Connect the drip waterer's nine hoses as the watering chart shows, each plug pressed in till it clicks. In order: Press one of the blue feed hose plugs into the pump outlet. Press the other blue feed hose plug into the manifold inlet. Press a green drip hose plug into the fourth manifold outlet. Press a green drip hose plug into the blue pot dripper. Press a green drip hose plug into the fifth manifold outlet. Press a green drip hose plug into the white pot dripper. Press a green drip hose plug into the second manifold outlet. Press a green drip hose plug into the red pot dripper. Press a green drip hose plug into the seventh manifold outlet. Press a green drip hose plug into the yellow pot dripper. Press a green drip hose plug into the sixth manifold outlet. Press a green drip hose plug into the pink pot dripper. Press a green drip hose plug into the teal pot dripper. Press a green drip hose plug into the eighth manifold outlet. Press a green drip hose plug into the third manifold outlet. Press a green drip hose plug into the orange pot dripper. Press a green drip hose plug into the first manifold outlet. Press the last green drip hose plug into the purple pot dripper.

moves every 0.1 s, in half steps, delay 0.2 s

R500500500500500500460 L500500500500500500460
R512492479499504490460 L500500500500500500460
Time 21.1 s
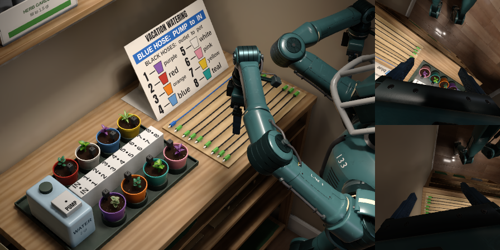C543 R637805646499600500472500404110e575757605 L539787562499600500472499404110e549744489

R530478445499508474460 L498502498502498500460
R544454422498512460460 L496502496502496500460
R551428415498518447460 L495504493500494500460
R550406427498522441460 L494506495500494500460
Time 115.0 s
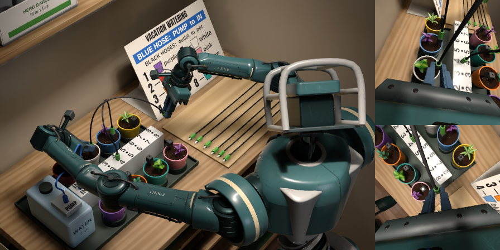C543 R484824605469594487462500592013e575790614 L424838583548571552573501431014e454797505

L498502500
hold
hold
L498502500498500502510
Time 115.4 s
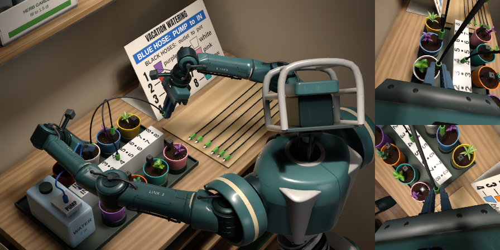C543 R484824605469594487462500592013e575790614 L424838583548572550573500431014e454796505

L498502500498500502508
hold
hold
L500498500
R498500498 L500496498
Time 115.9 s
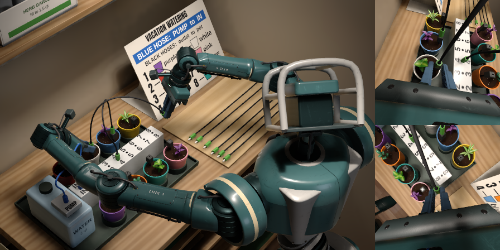C543 R484824605469594487462500592013e575790614 L424838583547573550573500431022e454796505

R494500495500502502500 L496488496
R491500493498504504500 L491476493
R485500490497504508500 L489460493
R477500486497506510500 L491442493
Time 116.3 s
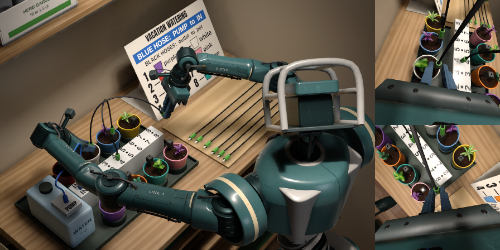C543 R483824604468594487463500593013e574790614 L423836582547573550573500431022e454795505

R470500479495506514500 L496424500500498500500
R467500474494506515500 L501414506498498502500
R463500472494506517500 L509408509498498502500
R461500472494506517500 L514408505498498502500
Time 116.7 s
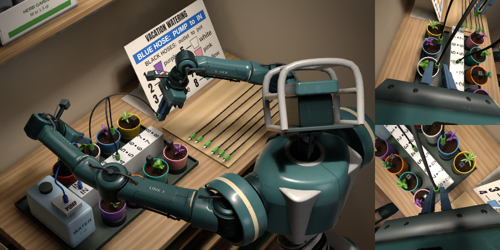C543 R478824600460591486467500594013e573792613 L422822581546573550573500432022e454787506

R457500469494506519500 L515410490
R453502469496506522500 L519414474500498500500e490458459
R451502467495506524500 L528420463502496498500
R447504466493506523500 L543430458502496496500
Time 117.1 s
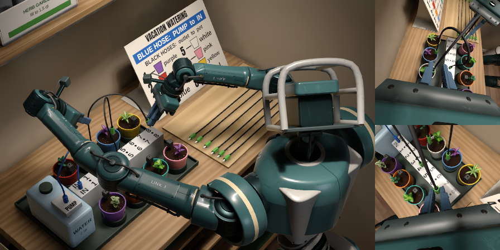C543 R469824594447583484471500596013e571796611 L425802581545574550574500433022e454777502

R449508468494506521500 L552442465504498496500
R455514473496506518500 L559454478504498496500
R464520482499504512500 L556468486502498496500
R473524489499504508500 L547476491502498496500
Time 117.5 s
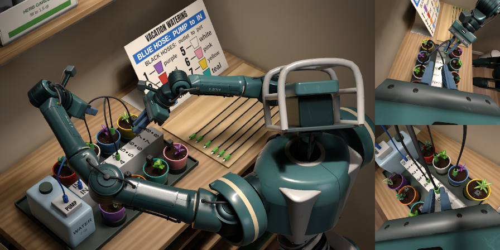C543 R458826587434573483476500597013e567801607 L435788573544572553576501435022e451775486

R481524492 L535484496502498496500
R488520497 L522490498
R494514499 L512496499
R498508500 L506498499
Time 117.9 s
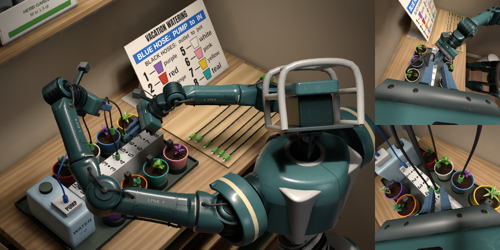C543 R452830584430570485478500598013e565803604 L444783572545571555577500437022e451775481

hold
hold
R500500500 L500500500500498500500
hold
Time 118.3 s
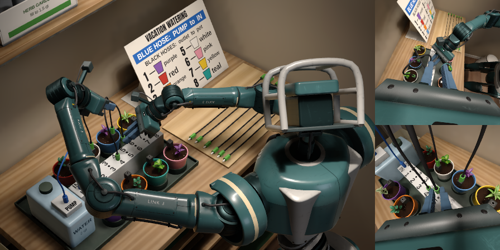C543 R452832584430570485478500598013e564804604 L445783571545571555577500437022e451775480

hold
R507516495
R515532490
R511532493
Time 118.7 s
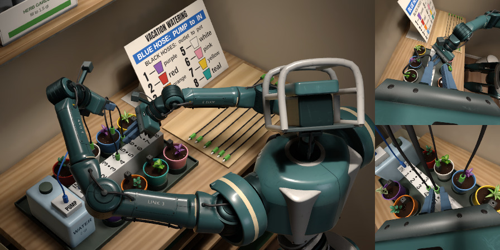C543 R452832584430570485478500598013e565805604 L445783571544571555578500437022e451775480

R504524498
R500518500
R500516500
R500516500
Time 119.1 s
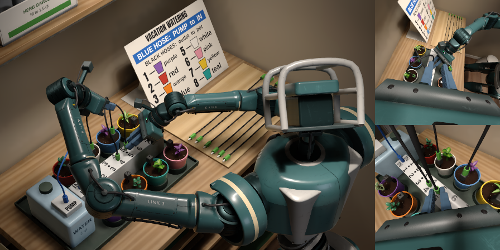C543 R454838583430570485478500598013e566808605 L445783571544571555578500437022e451775480

R502518500
R502522500
R504528500
R504530500
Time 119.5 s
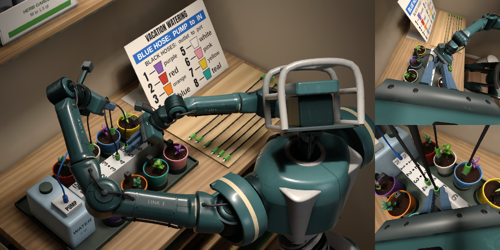C543 R454841583429569485478499598013e567810605 L445783571544571555578500437022e451775480

R504536500
R504534500
R504526498
R502516498
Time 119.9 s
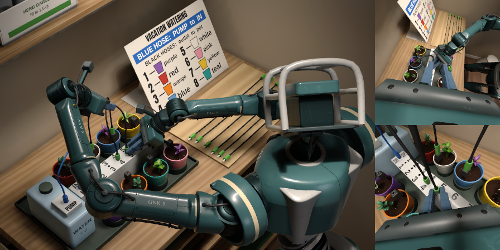C543 R454843583427567485479499598013e568811605 L446783571544571555578500437022e451775480

R500506498
R500504498
hold
hold
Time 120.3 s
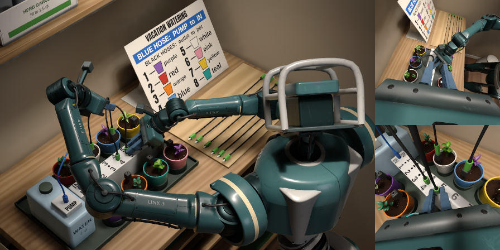C543 R454843583429569485478500598013e567810605 L445783571544571555578500437022e451776480

R500504498500500498510
R500504498498498498508
hold
R500500500500500500500
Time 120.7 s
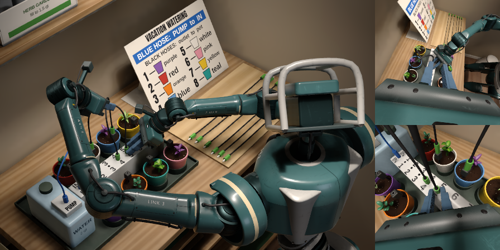C543 R454844583430569484478501597021e567810604 L445783571544571555578500437022e451775480

R502498500
R504496500 L502500500
R508490503 L506502499498500502500
R515480506 L515504494496500504500
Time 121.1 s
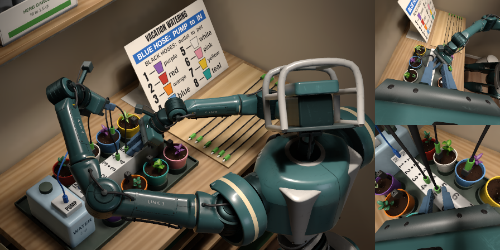C543 R454843582430569484478500598021e567810605 L445783571544571555578500437022e451775480

R529466511500498496500 L527508491493500505500
R544456521503496492500 L537512490489500509500
R557456530503494486500 L543518490485500512500
R568462541504492480500 L549524493482500514500
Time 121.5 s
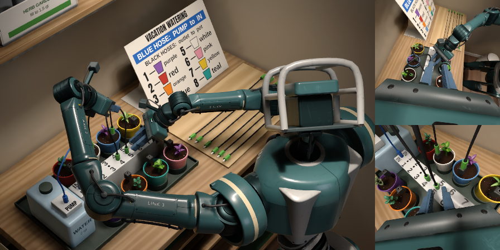C543 R460836585432571484477500597021e571807610 L451785570541575551578500437022e451775478

R575470548507490475500 L549530495482498514500e504482498
R579484555507488471500 L546532499482498514500e503484506
R576496556509488469500 L542534502480500514500
R573506556509488469500 L538536506480500514500
